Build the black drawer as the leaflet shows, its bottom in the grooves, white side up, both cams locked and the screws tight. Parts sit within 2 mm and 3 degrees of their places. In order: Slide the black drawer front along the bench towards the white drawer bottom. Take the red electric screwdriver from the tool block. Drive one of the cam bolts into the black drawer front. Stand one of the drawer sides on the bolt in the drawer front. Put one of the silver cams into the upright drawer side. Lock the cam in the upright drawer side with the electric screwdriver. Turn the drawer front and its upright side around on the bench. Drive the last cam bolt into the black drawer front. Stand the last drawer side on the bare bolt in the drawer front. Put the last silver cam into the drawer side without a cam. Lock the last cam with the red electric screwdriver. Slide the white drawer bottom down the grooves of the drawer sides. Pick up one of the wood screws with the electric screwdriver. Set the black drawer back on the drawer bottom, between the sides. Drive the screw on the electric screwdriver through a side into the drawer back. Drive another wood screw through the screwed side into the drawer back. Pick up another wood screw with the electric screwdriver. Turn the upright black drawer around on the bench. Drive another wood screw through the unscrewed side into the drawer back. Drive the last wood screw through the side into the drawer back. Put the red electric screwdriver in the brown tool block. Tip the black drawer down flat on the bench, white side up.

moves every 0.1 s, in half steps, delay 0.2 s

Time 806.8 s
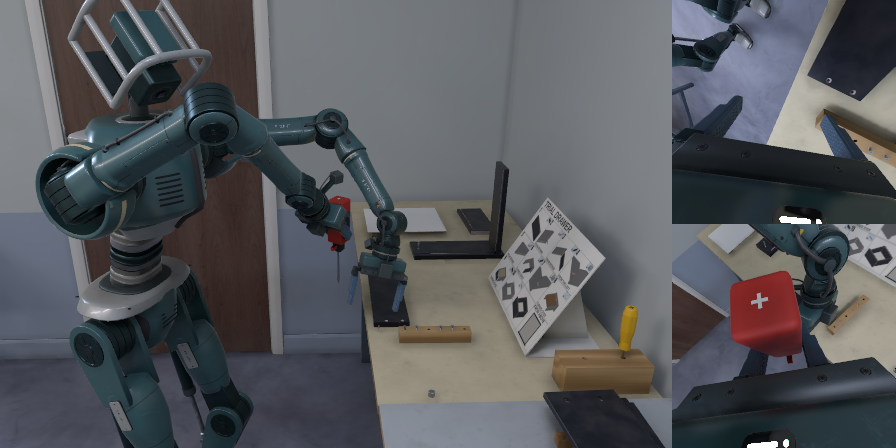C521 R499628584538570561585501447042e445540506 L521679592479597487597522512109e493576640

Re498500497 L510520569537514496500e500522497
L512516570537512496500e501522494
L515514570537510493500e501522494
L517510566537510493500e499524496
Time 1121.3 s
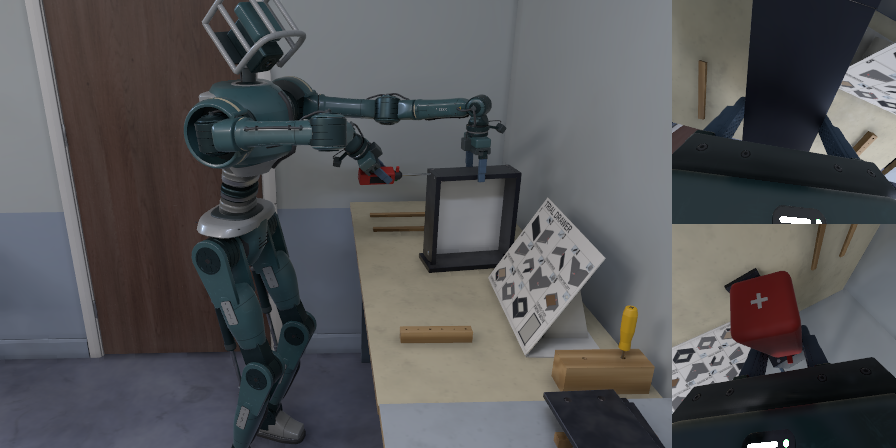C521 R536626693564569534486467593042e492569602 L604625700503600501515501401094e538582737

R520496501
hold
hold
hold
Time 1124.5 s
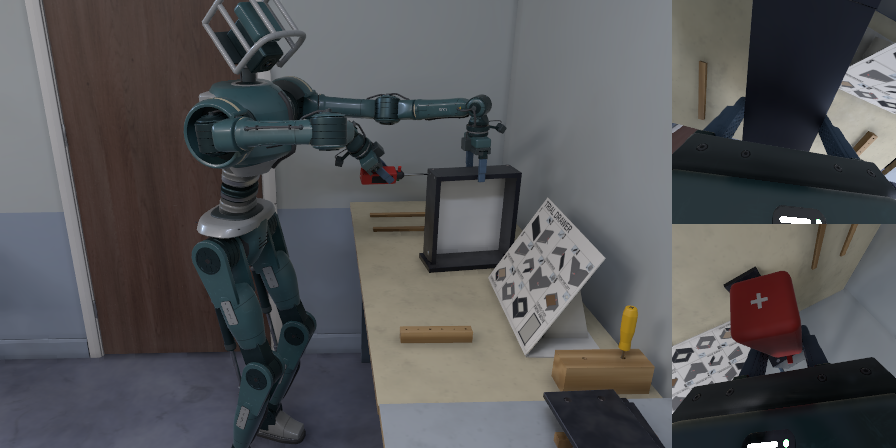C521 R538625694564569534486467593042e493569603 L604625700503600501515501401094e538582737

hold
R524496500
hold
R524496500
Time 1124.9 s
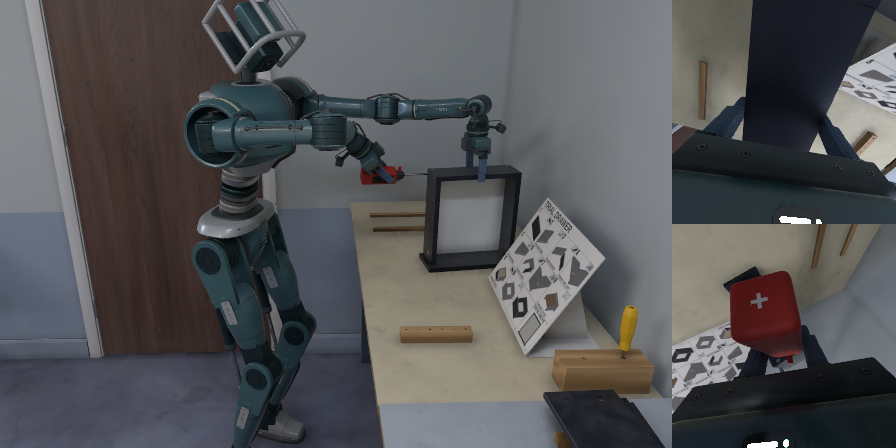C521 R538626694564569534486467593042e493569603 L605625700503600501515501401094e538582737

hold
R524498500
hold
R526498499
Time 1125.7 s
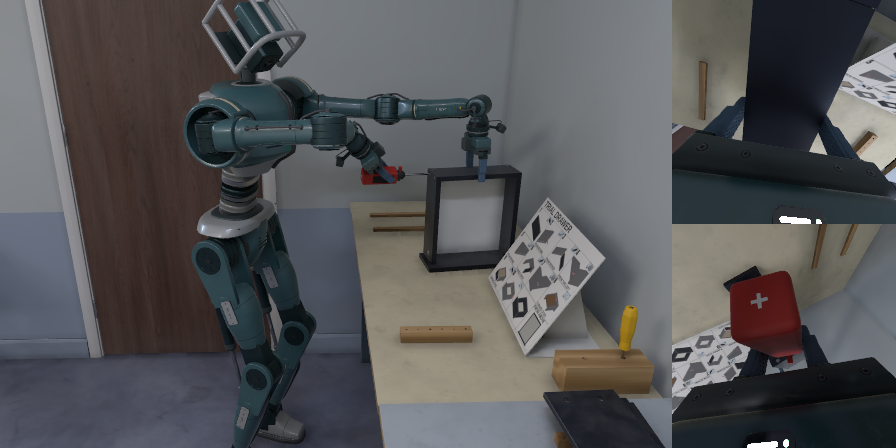C521 R538626694564569534486468594042e493569603 L605625700503600501515501401094e538582737

hold
hold
hold
R529498499
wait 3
R529496499
R530496501
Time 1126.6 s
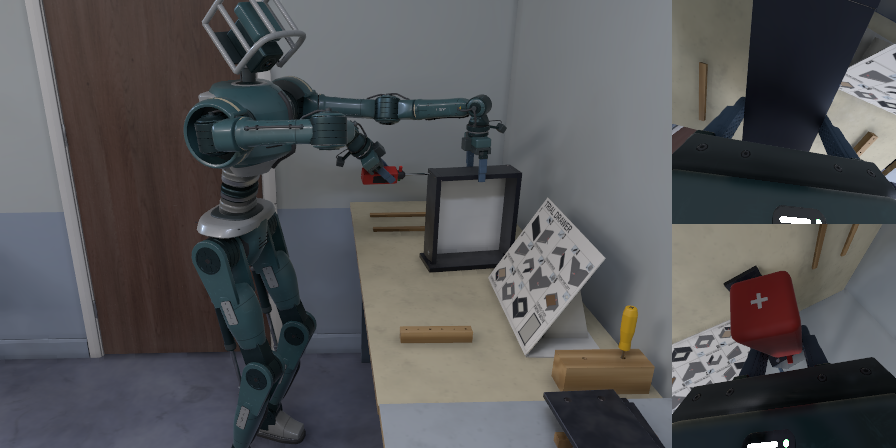C521 R539625694564570533486468594042e493569603 L605625701504600501515501401094e538582737

hold
R532498500
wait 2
R533498499
R534498500
R536498499
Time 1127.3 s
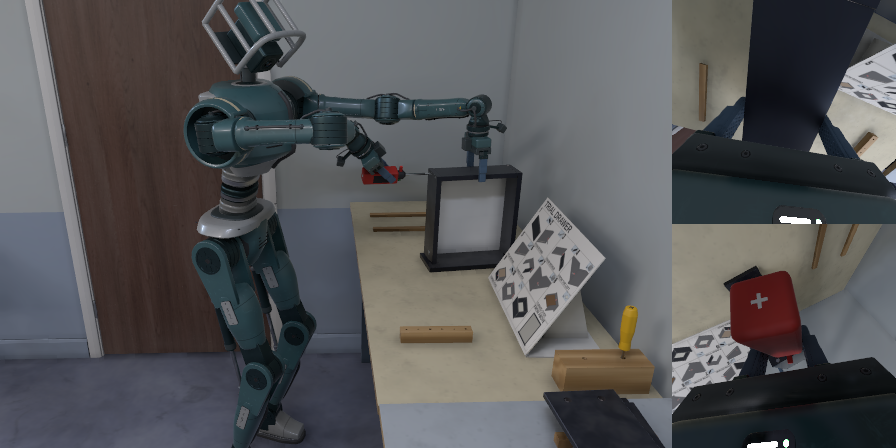C521 R539625694563570534485468594042e493569604 L605625701504600501514501401094e538582737

R536498499
R539498500
R540498498
R540498498
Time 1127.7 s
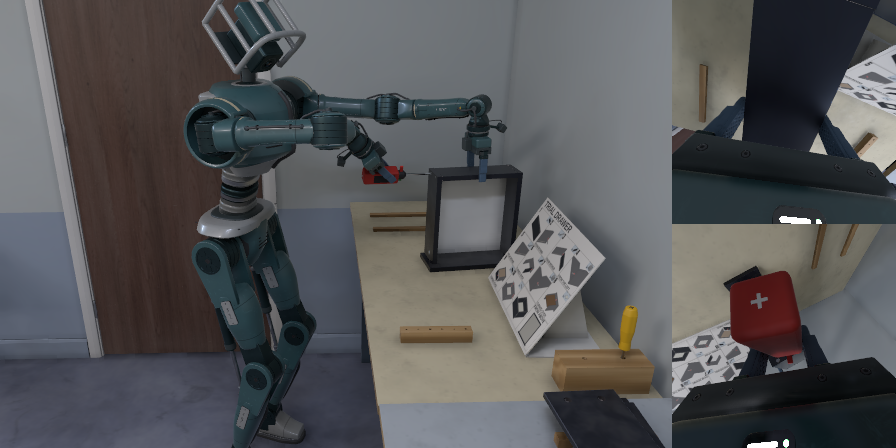C521 R539625694563570534485468594042e493569604 L606625701505600502514501401095e538582737

R540498498
R543498499
R545498498
hold
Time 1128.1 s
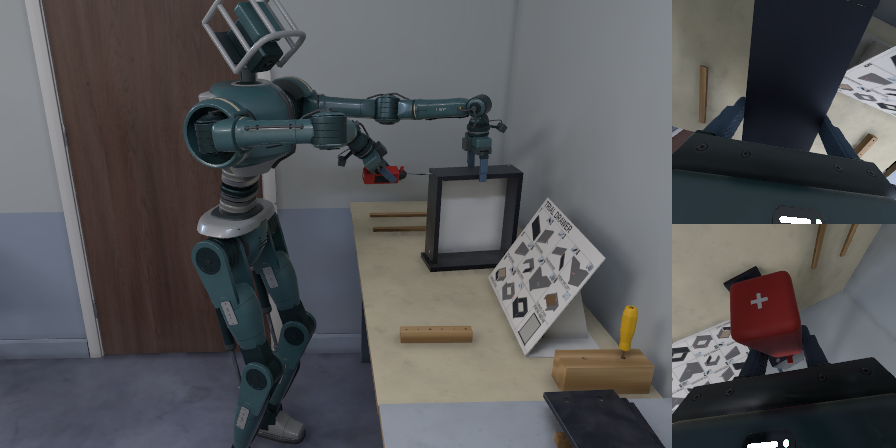C521 R540625695563570534485468594042e493569604 L606625701506600502514501401095e538582737

R542498497
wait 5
R544498496
R545498498
hold
hold
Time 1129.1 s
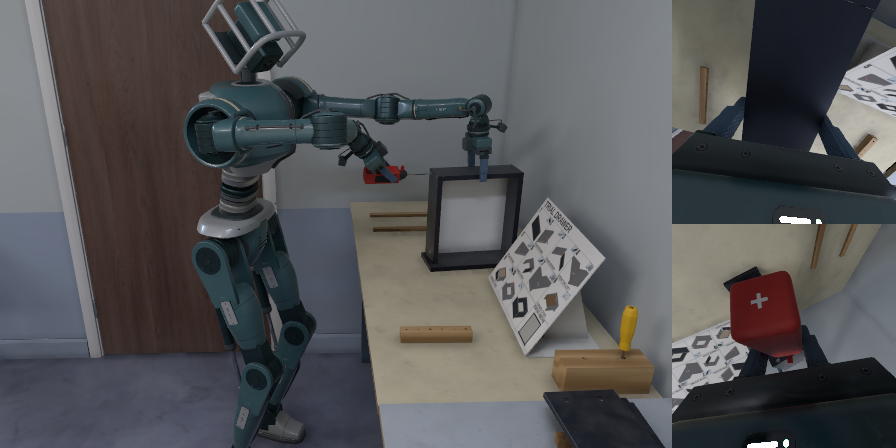C521 R540625695563570534485468593042e493569604 L606625701506600502514501401095e538582737

hold
hold
R544498496
hold
hold
hold
hold
hold
R547498497
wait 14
R534498493
R521498492
R510498490
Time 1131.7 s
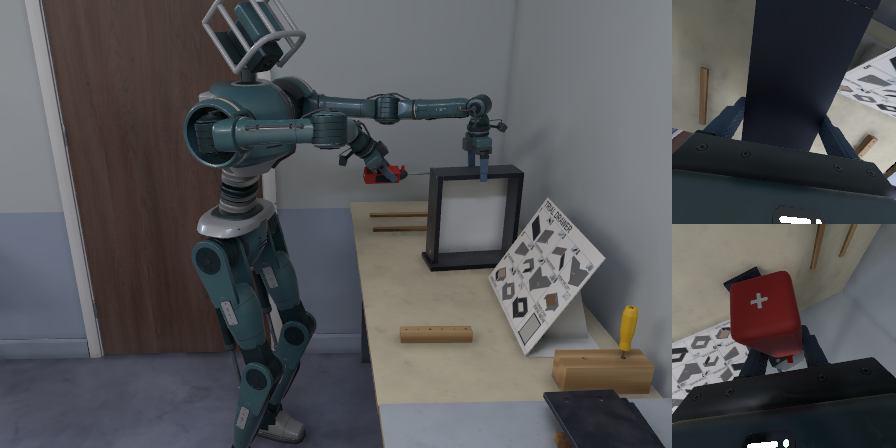C521 R540625695563570535484468593042e493569604 L606625701506600502514501401095e538582738

R501498492
R495496493
R488496494
R473496492 L490498497
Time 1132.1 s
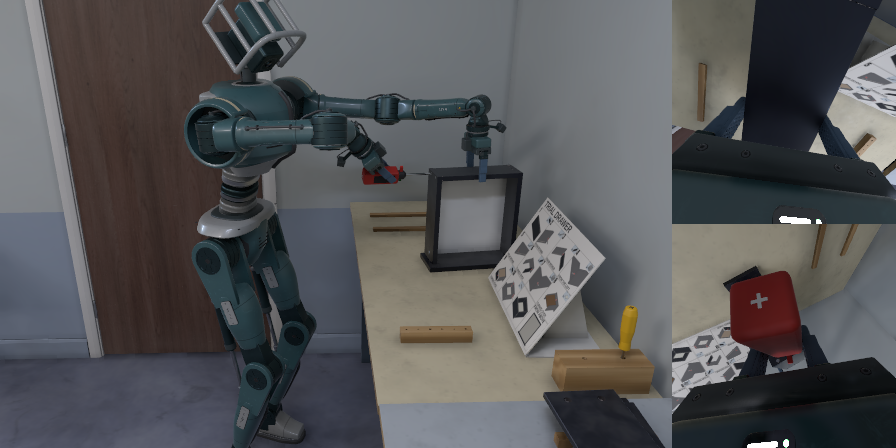C521 R539626694564569534486467593042e493569603 L605625700505600501516500401095e538582738

R457496491 L496504501500496503515
R448498493 L498502501
R453500492
R472502495 L500498500
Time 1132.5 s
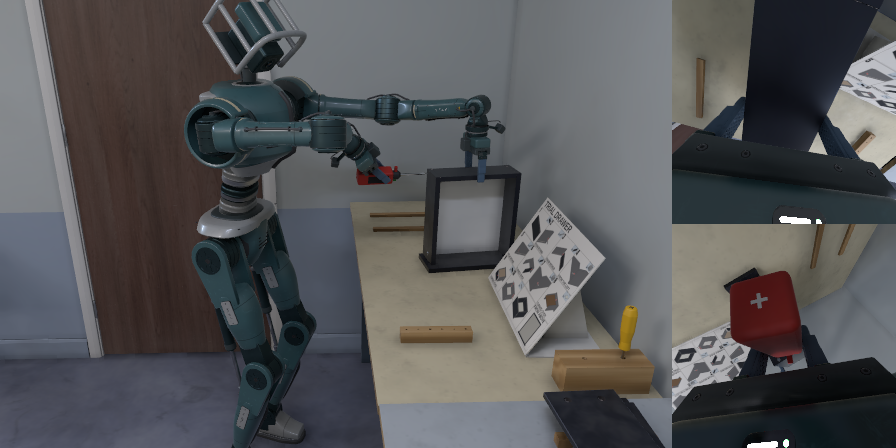C521 R532625692565568534486466593042e492570600 L603626700503600501517500402099e538582738

R489500498
hold
hold
hold
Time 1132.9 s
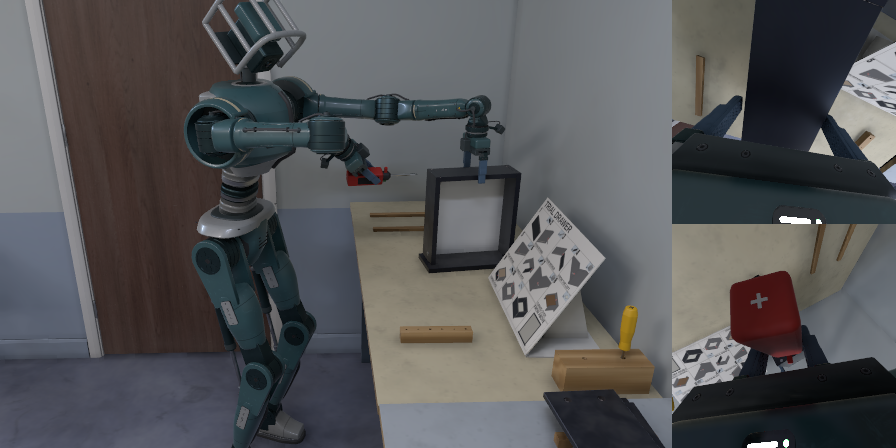C521 R527625691565568534487466593042e491570599 L603626700502600501518500402110e538582738

hold
hold
hold
L502500499
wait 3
L500476500
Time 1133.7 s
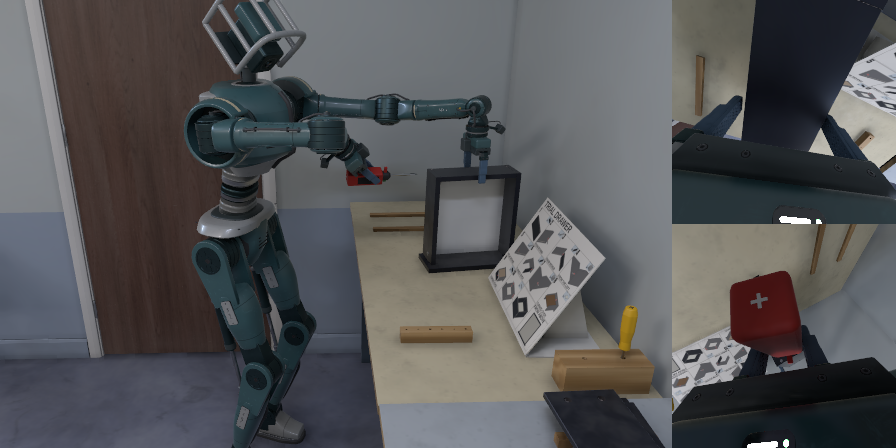C521 R527625691565568534486466593042e491570599 L604626700502600501518500402110e538582737

L500450500
L499428498
L497428500
L498450501
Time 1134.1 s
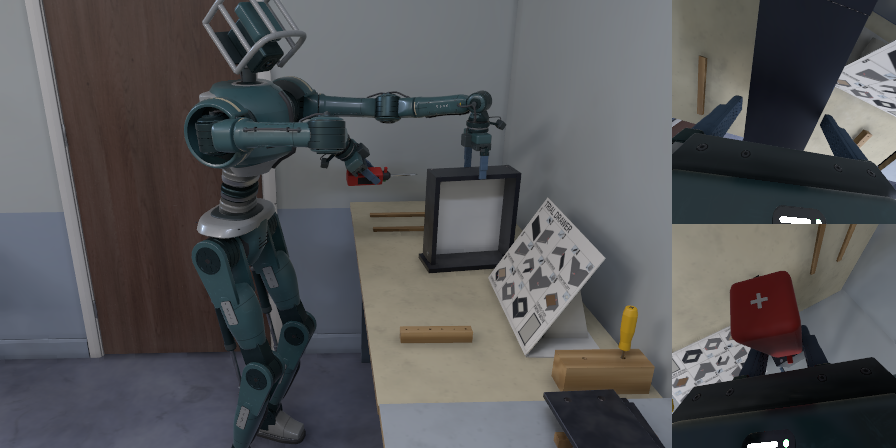C521 R527625691565568534486466593042e491570599 L604619700502600501518500402110e538578736

hold
hold
hold
hold
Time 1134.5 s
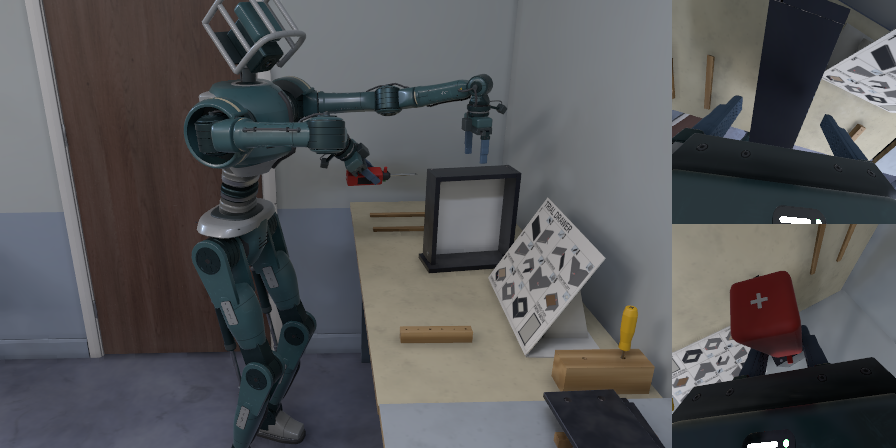C521 R527625691565568534486466593042e491570599 L603610700502600501518500402110e538574735

hold
B500499502
B501496504
B502492507
B503489510
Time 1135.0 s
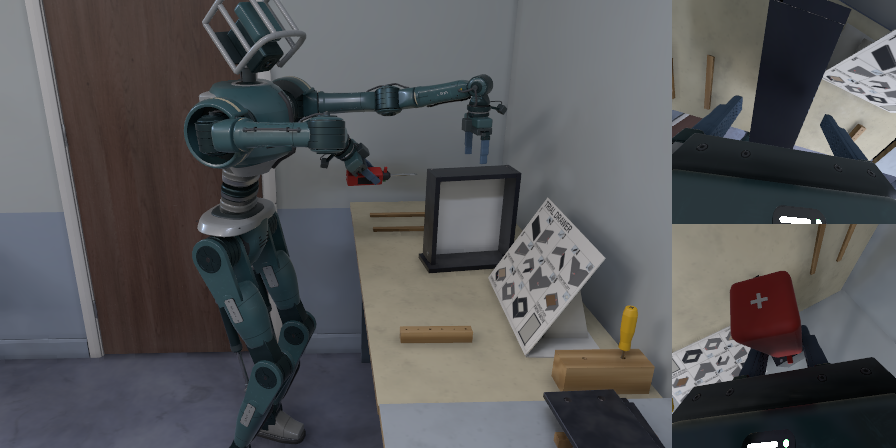C521 R527625692565568535486466593042e492570599 L603611700502600501518500402110e538574735

B503486514
B504484517
B505481520
B506478522
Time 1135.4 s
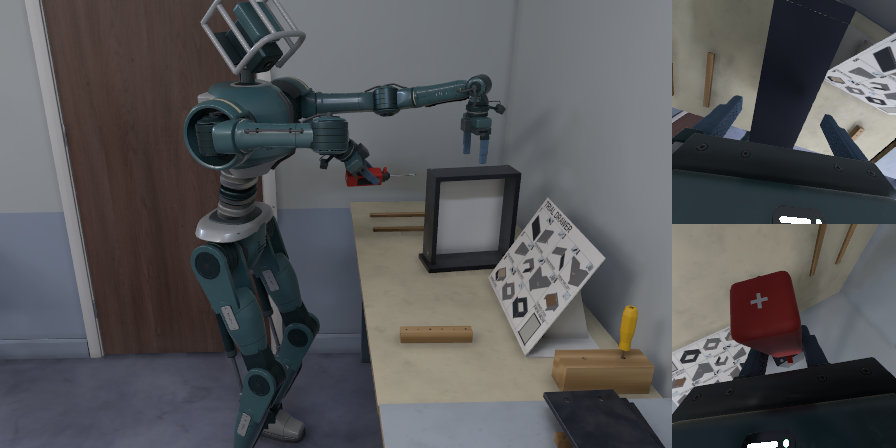C521 R526625690564568537483466592042e494570596 L602611701502600501522500402110e535574734

B506475524
B507473526
B507471529
B508469532
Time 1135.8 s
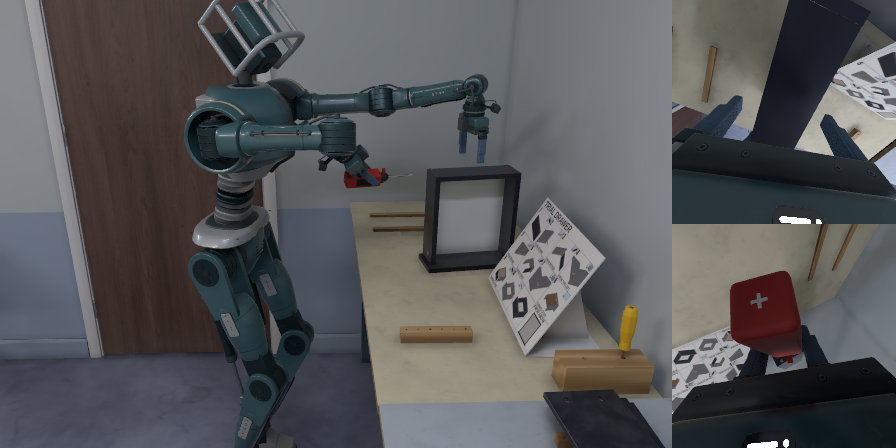C521 R525625686561568541477466591042e500570590 L600611702502600501528500404110e531574731

B509466533
B510465535
B510464536
B510463537
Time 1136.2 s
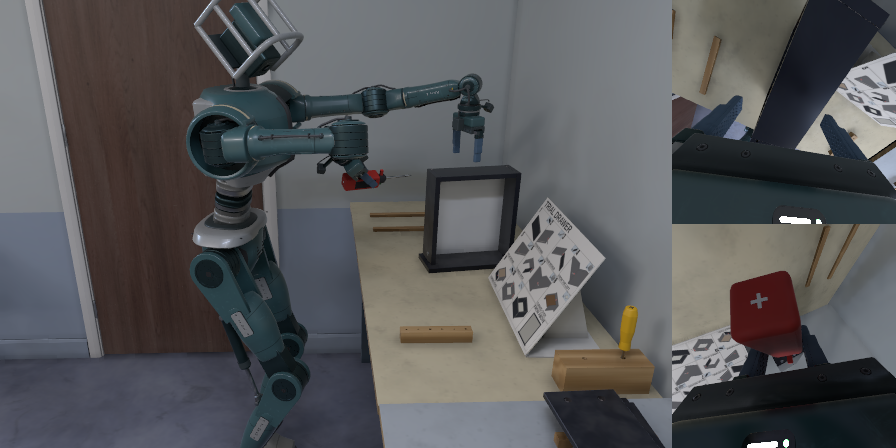C521 R523625681557568546468466589042e507570583 L596611704502600501537500407110e525574726

B510462538
B510461539
B511460540
B511460540
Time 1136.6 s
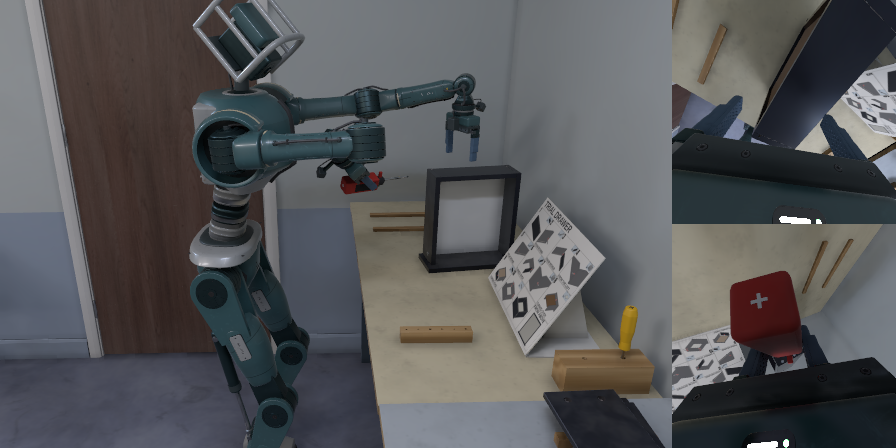C521 R522625675551568553459466584042e517570576 L592611707502600501547500412110e518574720

B511460540
B511460540
B511461539
B510461539
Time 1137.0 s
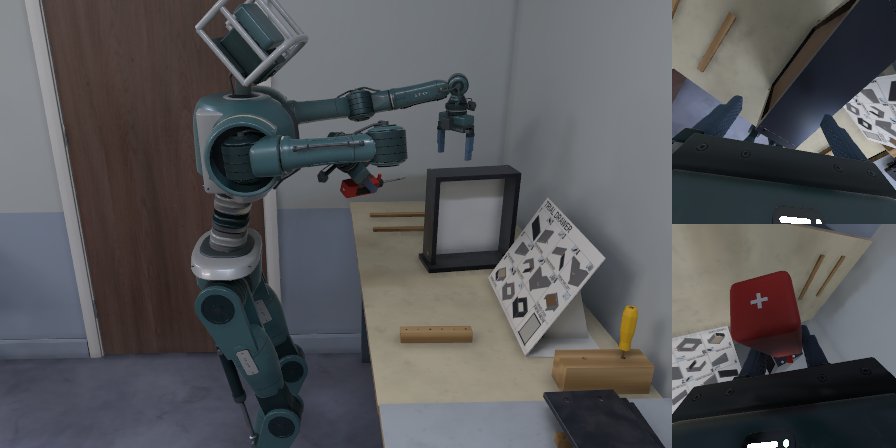C521 R521625669545568558449466579042e529570570 L587611708502600501557500418110e512574713

B510462538
B510463537
B509465535
B509466534
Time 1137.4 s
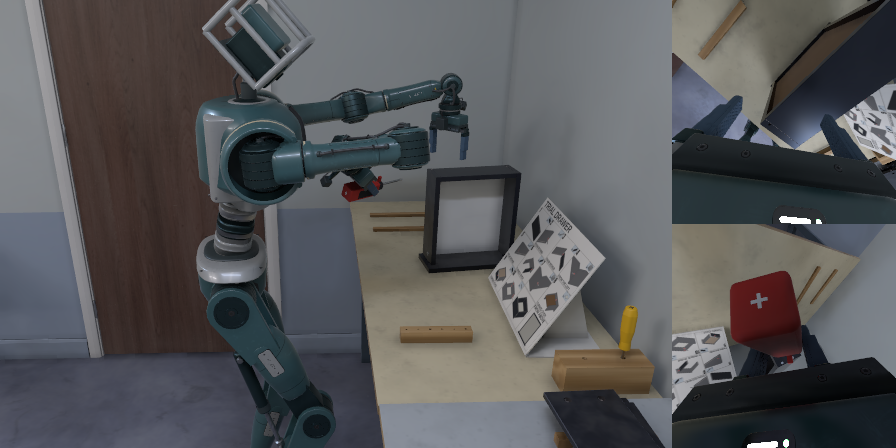C521 R521625663538568563440466573042e540570565 L582611709502600502566500425110e508574705

B508468532
B508470530
B507472528
B507474525
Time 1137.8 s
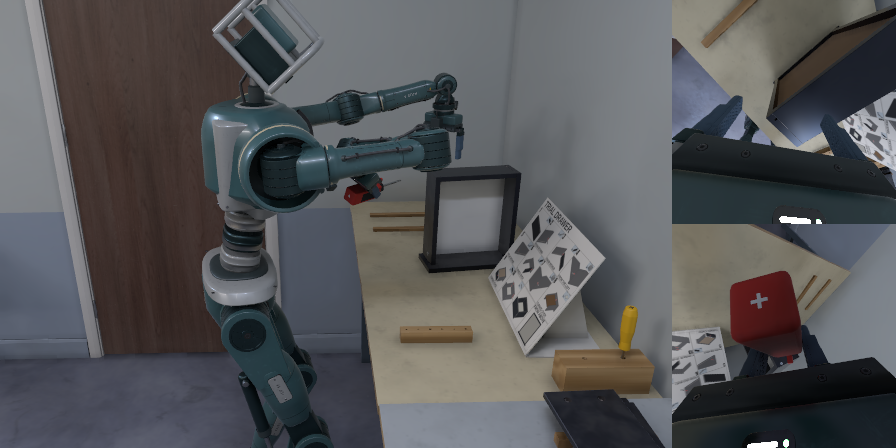C521 R522625657531568566433466566042e550570562 L578611710501600502573500432110e504574698

B506477522
B505480521
B504483518
B504485515
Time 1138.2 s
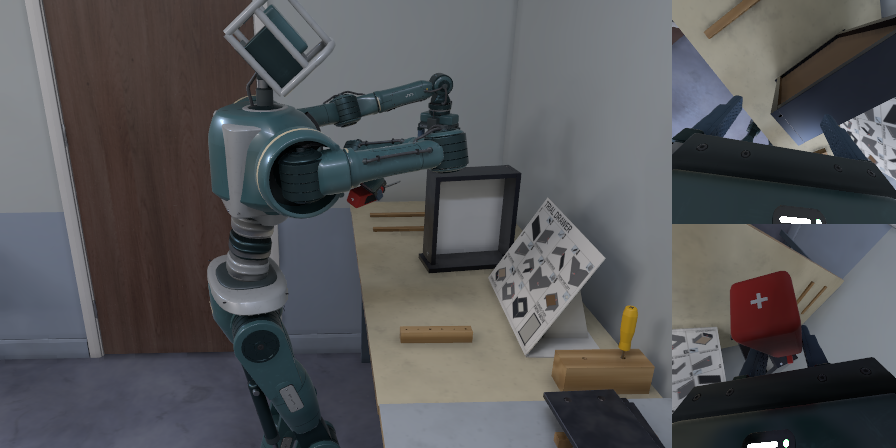C521 R523625653526568569429466561042e557570560 L575611710501600502578500438110e502574693

B503488512
B502491509
B501494505
B501497502
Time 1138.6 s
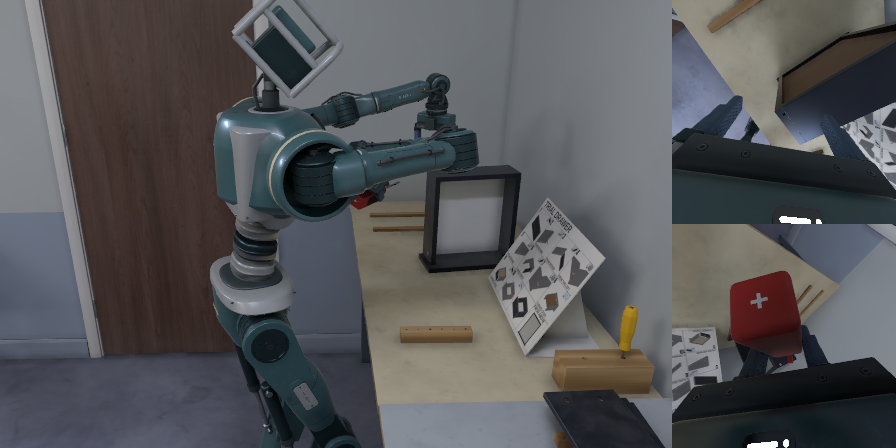C521 R524625651523568570426466558042e561570560 L573611710501600502581500441110e501574691

hold
hold
L500500500
hold
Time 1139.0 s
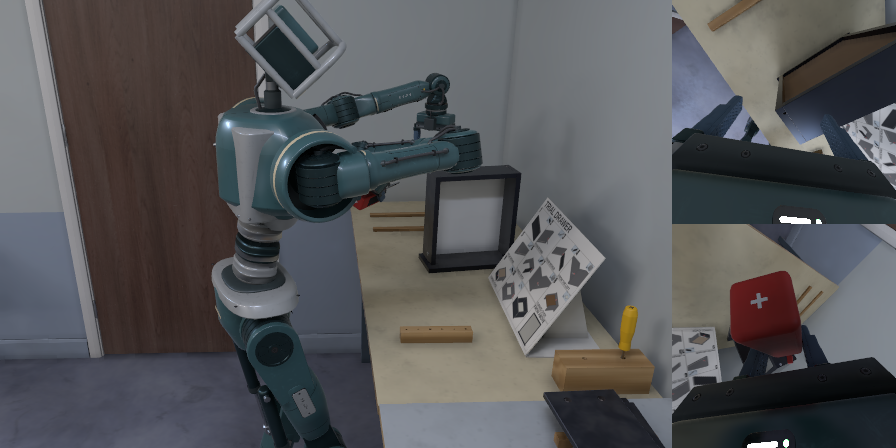C521 R524625651523568570426466558042e562570560 L573611710501600502581500441110e501574690

hold
hold
R520464476502510510500
R541432451505520521500
R555416439507524524500
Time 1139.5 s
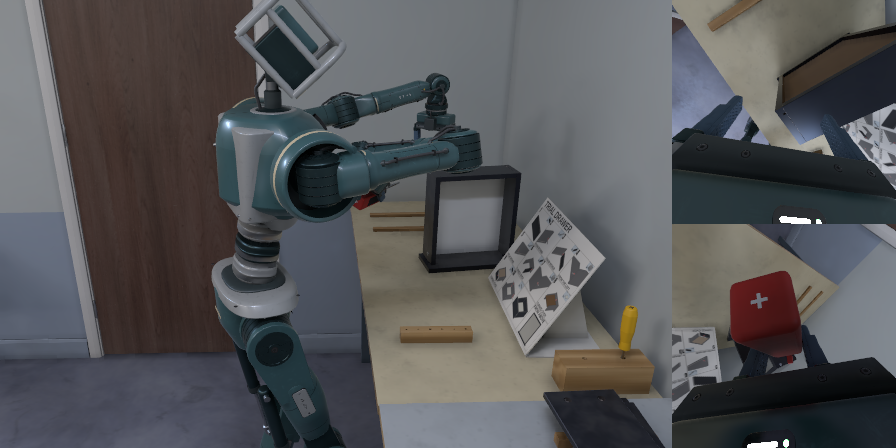C521 R524625651523568570426465558042e563569557 L573611710501600502581500441110e502574690

R555418439508524526500
R555422439507526527500
R555426436507526527500
R557430435507526527500
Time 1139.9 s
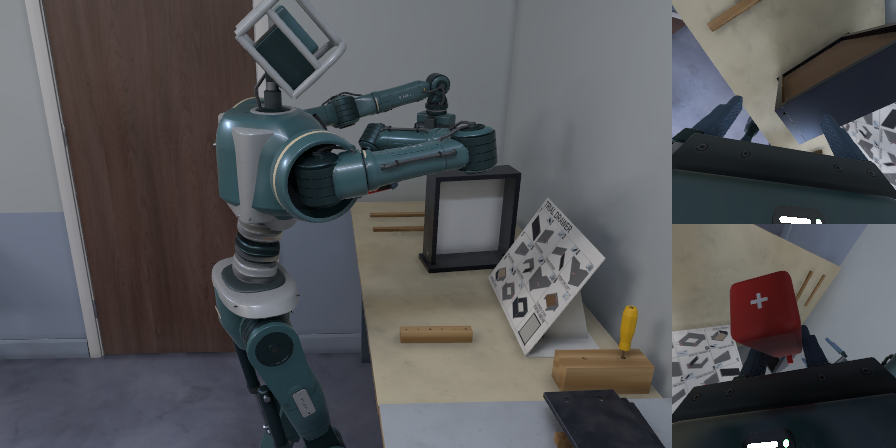C521 R535608638522569569445450567042e566563536 L573611709501600502581500441110e502574690

R555436436507526527500
R557440438507526527500
R555448439508526526500
R555454439508526526500
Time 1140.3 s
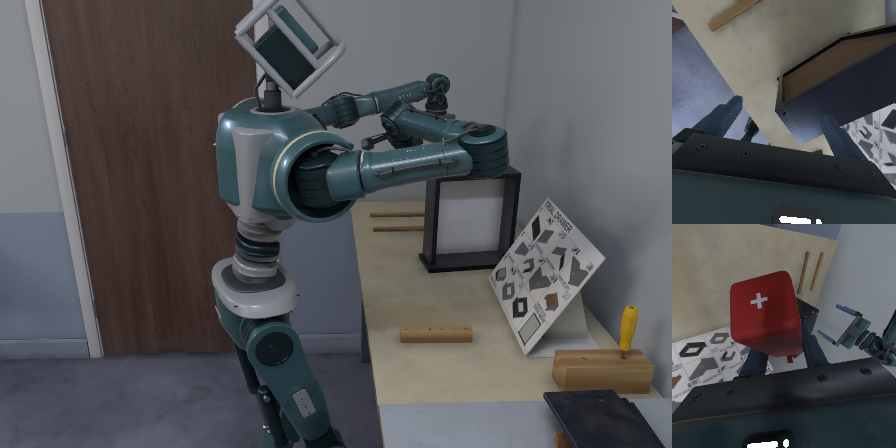C521 R547594625522570568470438573042e564561516 L573611709501600502581500441110e502574690

R555458439507526527500e475502427
R555464439507526527500e473502431
R555470439507526527500
R557476438507526527500
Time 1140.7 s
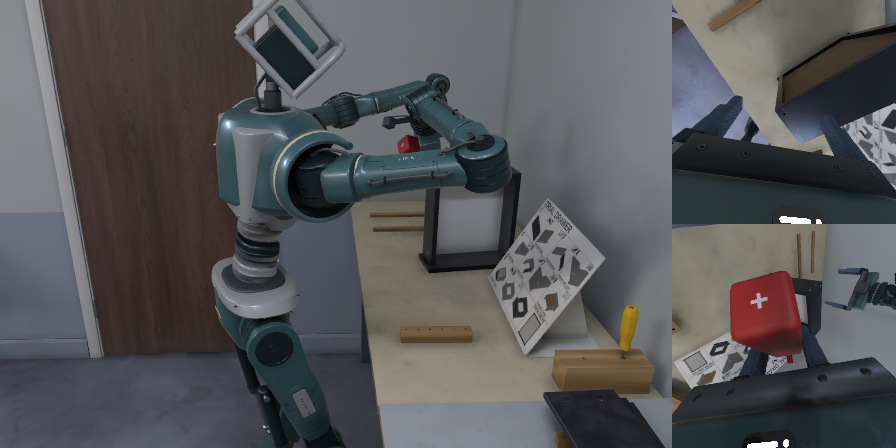C521 R559585612521570568497431572042e559562500 L573611709501600502581500441110e502574690

R555482439507526527500
R555488439507526527500
R555490439508526526500
R555496439508526526500
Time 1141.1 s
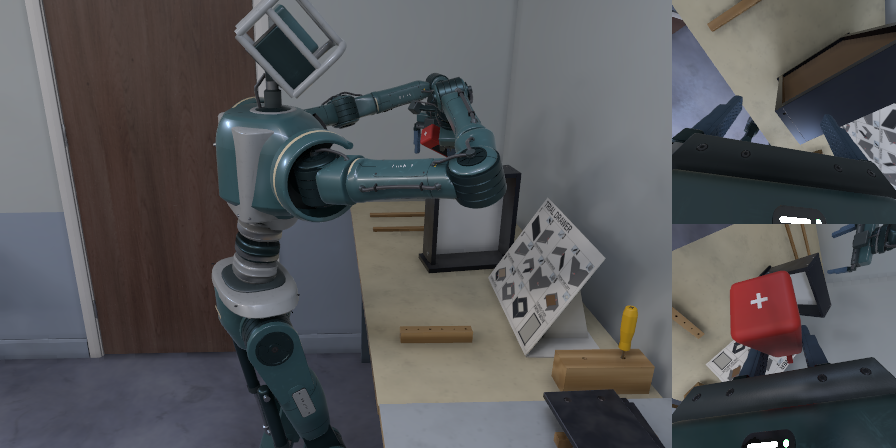C521 R570581599520571568525429566042e553565489 L573611710501600502581500441110e502574690

R554502438507526527500
R553508440507526527500e473510465
R555512439507526527500e474506470
R555518439507526527500
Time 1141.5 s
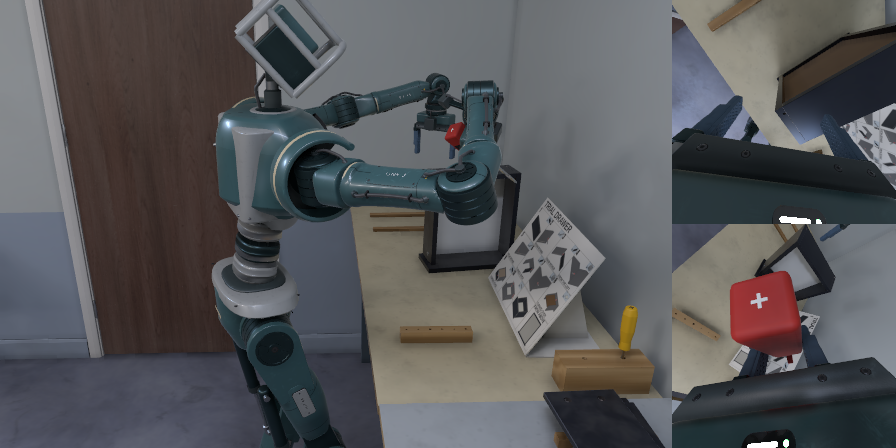C521 R582581585519571568550433555042e548569481 L573611710501600502581500441110e502574690

R555524439507526527500
R555530439507526527500
R555534439507526524500
R555540439507526524500
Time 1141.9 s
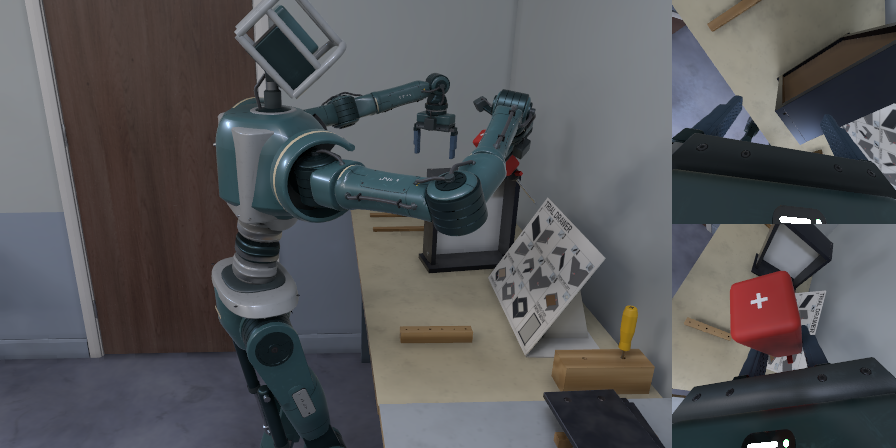C521 R594585572518571568572443540042e543571476 L573611710501600502581500441110e502574690

R555544439507526527500
R553550440507524527500
R555556439507526527500
R557562438508526526500
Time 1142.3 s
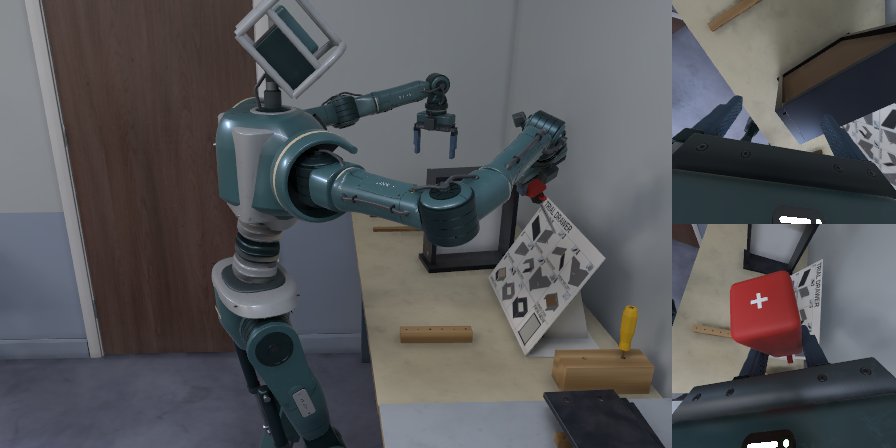C521 R605594560517571569588457522042e541574473 L573611709501600502581500441110e502574690

R555564439508526526500
R553570440507526527500
R554576442506526525500e516510513
R553580443507524524500e521512519
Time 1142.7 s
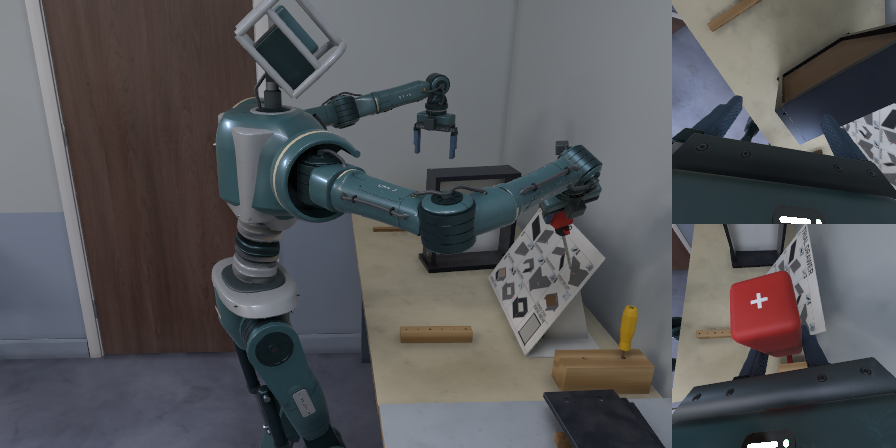C521 R617608546516570569597475503042e542578474 L573611709501600502581500441110e502574690

R551578444507524524500
R546582451506522523500
R540580460505520518500
R525572483502512510500
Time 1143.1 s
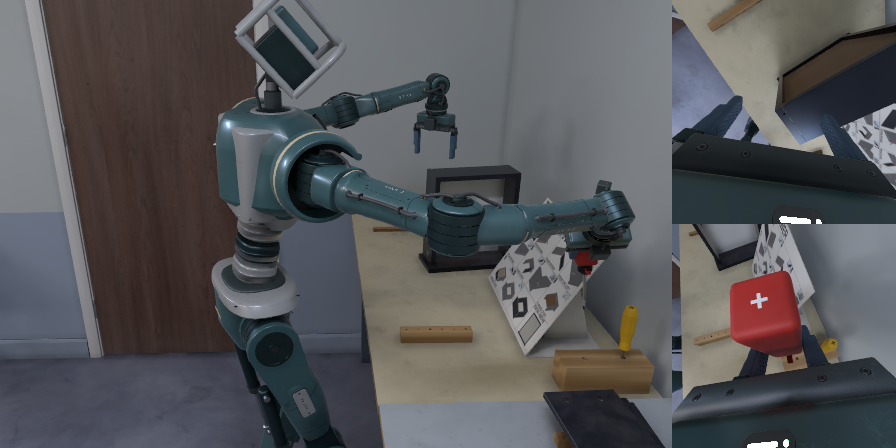C521 R628626534516570570599494484042e547582480 L573611710501600502581500441110e502574690

R513562501501506504500
R503536508
R500512503
R500498500500500500500
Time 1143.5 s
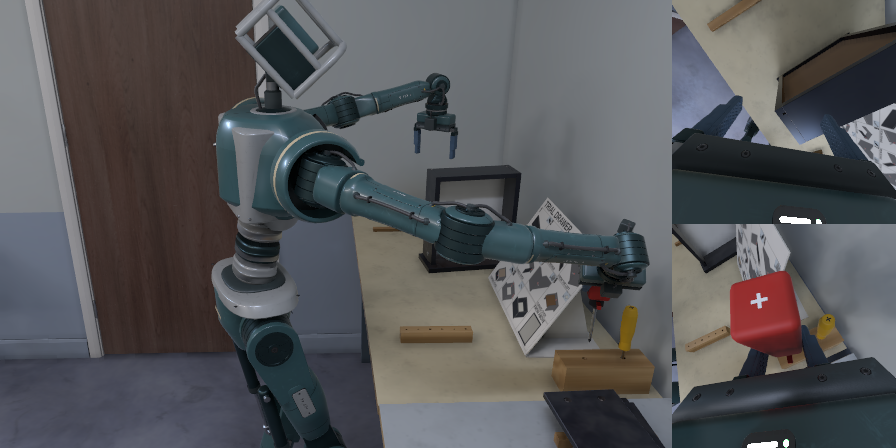C521 R632641531516570570597501477042e550587485 L573611709501600502581500441110e502574690

hold
hold
hold
R500518507
R502538513
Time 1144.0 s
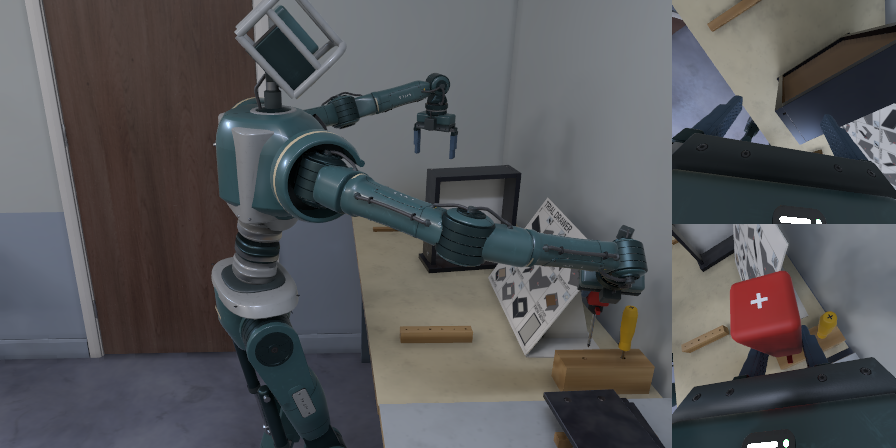C521 R633641531516570570597501477042e551587485 L573611710501600502581500441110e502574690

R501544512
R501536504
R498528501
R500522500e503504508
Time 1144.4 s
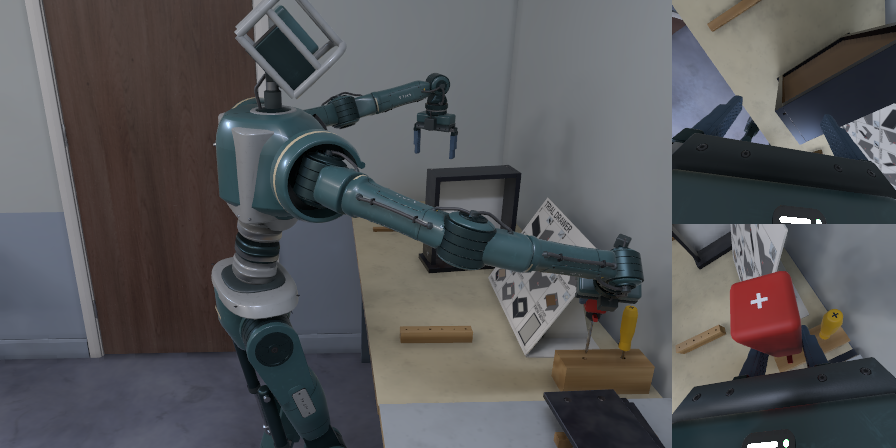C521 R633649533516570570597501477042e552591488 L573611710501600502581500441110e502574690

R500512500
R502506499
hold
hold
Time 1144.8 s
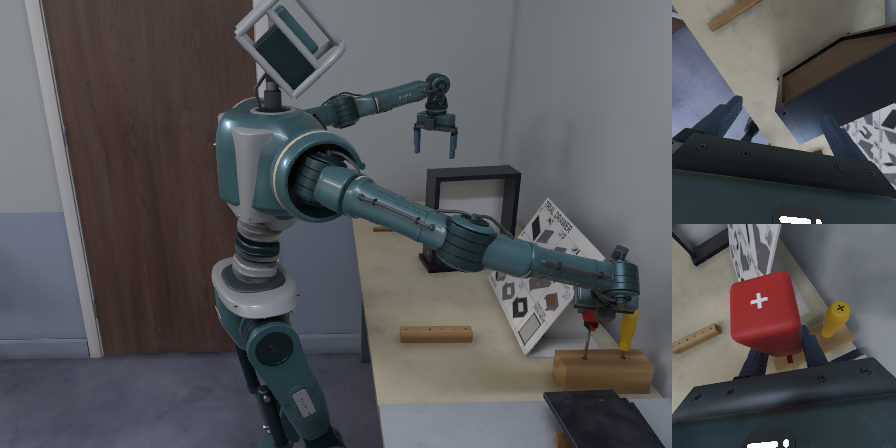C521 R633653534516569570597501477042e553592489 L573611710501600502581500441110e502574690

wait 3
R498498497
hold
R499498496
hold
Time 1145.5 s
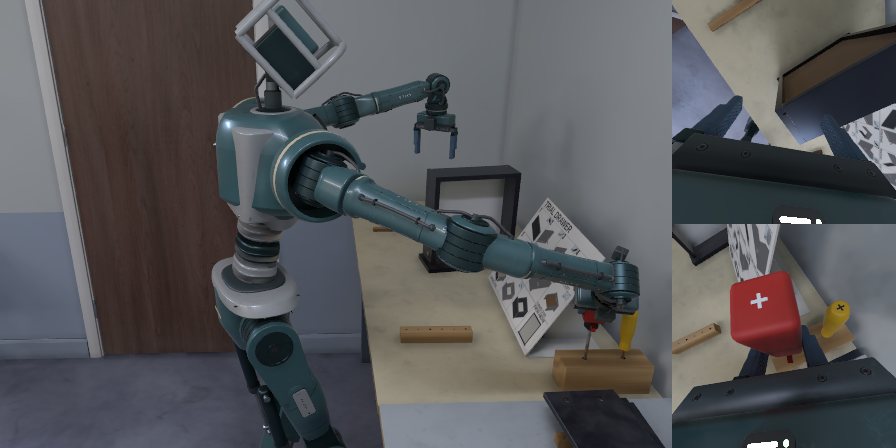C521 R633653534516569571597501477042e552592489 L573611710501600502581500441110e502574690

hold
R499520498
R499542498
R500554497
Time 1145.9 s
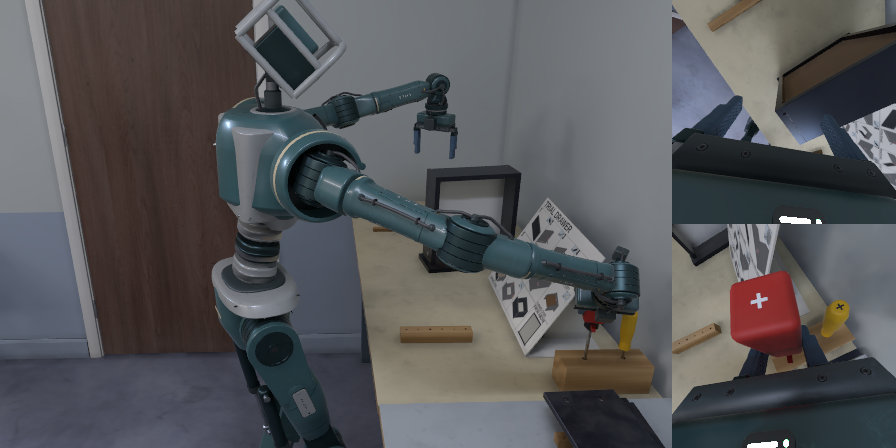C521 R633654533516569571597501477042e553593490 L573611710501600502581500441110e502574690

R500550497
R500536497
R500518497
R500510497
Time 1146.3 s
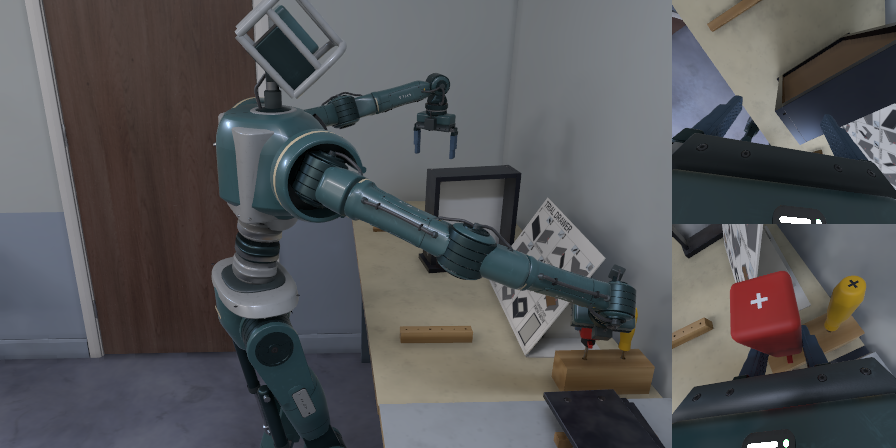C521 R633664534516569571597501477042e554599494 L573611710501600502581500441110e502574690

R500510497
hold
R500502497
hold
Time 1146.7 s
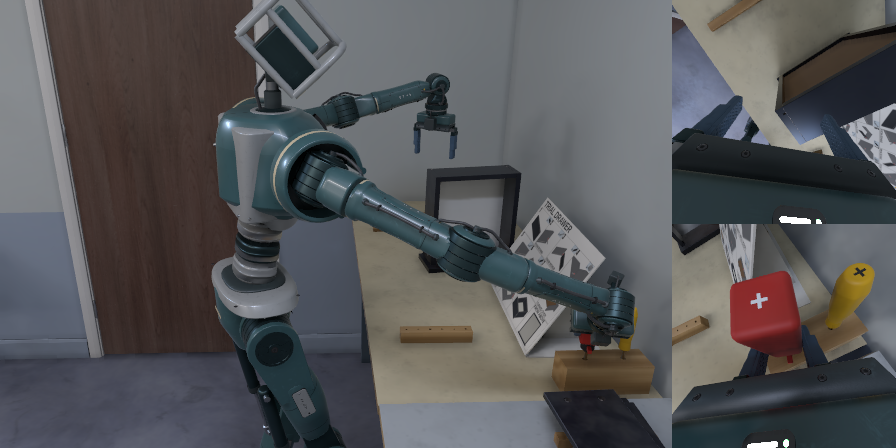C521 R633666534516569571597501477042e554600496 L573611710501600502581500441110e502574690

hold
R500504497498500501522
hold
hold
hold
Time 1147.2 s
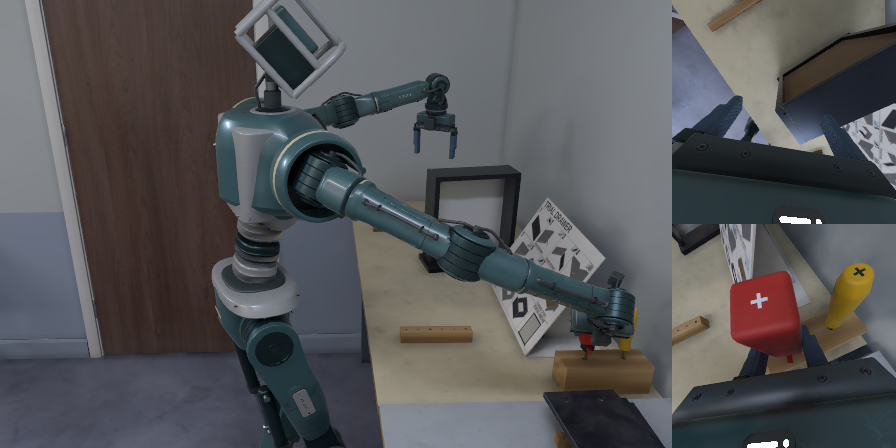C521 R633666534515569571597502477042e555600497 L573611710501600502581500441110e502574690

hold
hold
hold
hold
